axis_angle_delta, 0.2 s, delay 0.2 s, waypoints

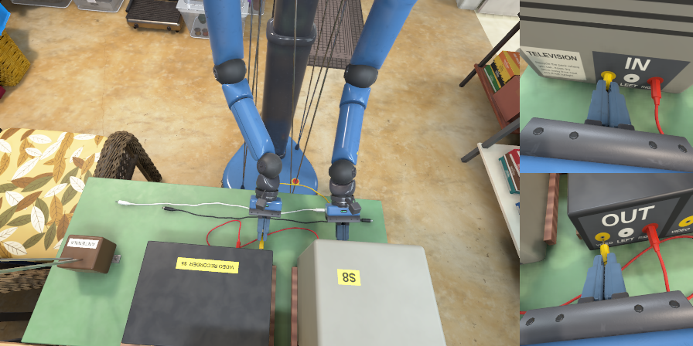R 559 -70 48, 77 -3 -64, -4 -100 1, 6. L 572 178 53, 83 8 -55, 1 -99 -14, 5. Base. Camera 770 -111 872, -46 3 -89, -3 100 5

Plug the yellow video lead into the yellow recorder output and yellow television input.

right position: -0.1 0.0 0.6; rotation: 0.02 -0.95 -0.31 0.6; gripper: 0.0
left position: -0.3 0.0 0.6; rotation: 0.19 -0.88 -0.44 0.9; gripper: 0.0
base: 0.0 0.0 0.0
